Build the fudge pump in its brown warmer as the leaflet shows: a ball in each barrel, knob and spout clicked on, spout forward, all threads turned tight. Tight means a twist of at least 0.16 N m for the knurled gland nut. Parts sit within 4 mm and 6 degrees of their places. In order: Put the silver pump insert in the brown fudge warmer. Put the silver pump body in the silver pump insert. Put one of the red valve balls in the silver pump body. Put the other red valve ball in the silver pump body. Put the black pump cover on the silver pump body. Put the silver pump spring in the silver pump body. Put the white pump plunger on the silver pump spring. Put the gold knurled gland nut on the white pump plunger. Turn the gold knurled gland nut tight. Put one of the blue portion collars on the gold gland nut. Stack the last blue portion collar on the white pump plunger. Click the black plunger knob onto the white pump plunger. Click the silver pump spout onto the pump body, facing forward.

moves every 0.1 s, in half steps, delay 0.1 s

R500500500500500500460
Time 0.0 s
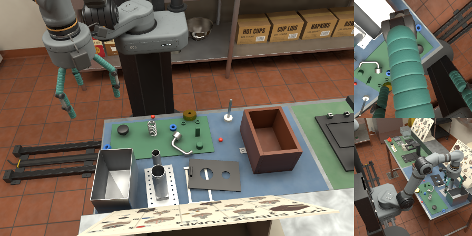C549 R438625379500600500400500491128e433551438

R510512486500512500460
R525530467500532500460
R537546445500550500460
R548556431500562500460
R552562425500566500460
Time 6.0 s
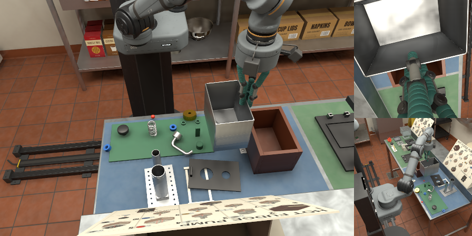C549 R545635383500600500441500581008e501570423

hold
B500501500
B500508500
B500522500
R504500502500500504500 B500538500
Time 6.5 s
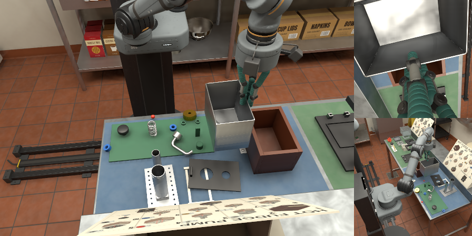C549 R546634383501600500442501581008e502570423

B500550500
B500555500
B500556500
B499550500
B499541500
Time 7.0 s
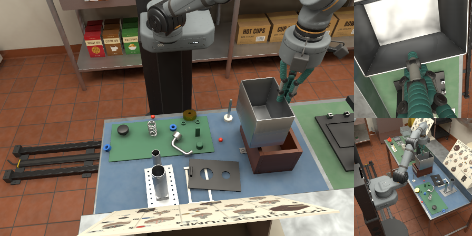C549 R575635386500600500441500581008e529571425

R496496502 B500527500
B501512500
hold
hold
hold
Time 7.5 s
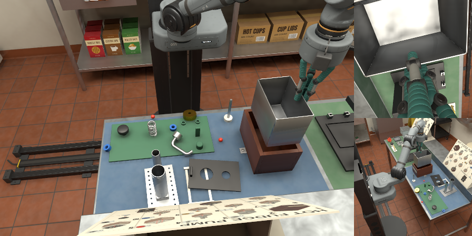C549 R584635386500600500442500581008e542571426

hold
hold
hold
hold
hold
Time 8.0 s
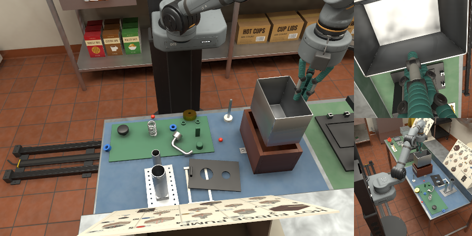C549 R584635387500600500441500581008e541571426

hold
R500506498
R500514498500502504500
R500520498
R502520500
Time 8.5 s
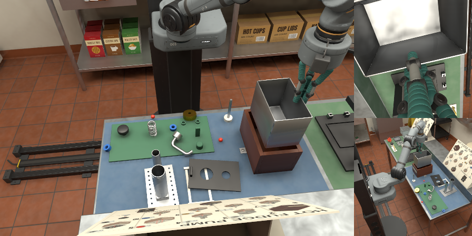C549 R584637386499600500442499582008e542572425

R500520502
R498518500500500502500
R498512500
hold
hold
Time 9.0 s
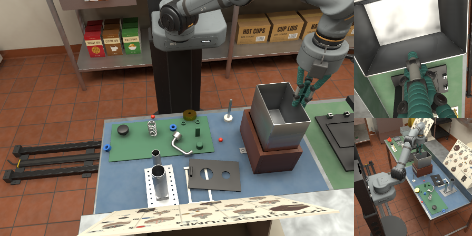C549 R584641386499600500442499582008e542573425

R500494500
R500480500
R500470500
R498470504
R498480504
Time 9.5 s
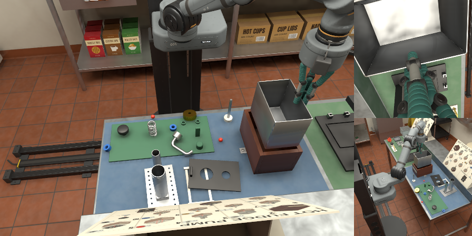C549 R585637386498600500442499582008e543572425

hold
hold
hold
R500506502
R500514500
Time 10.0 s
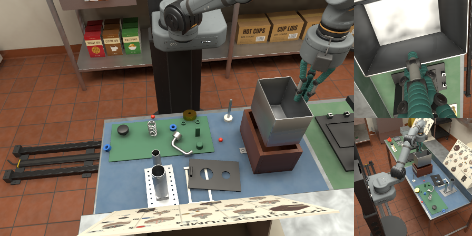C549 R584635386498600500442499582008e543571425

R498518500
R498518500
R498518502
R498518502
R498512502
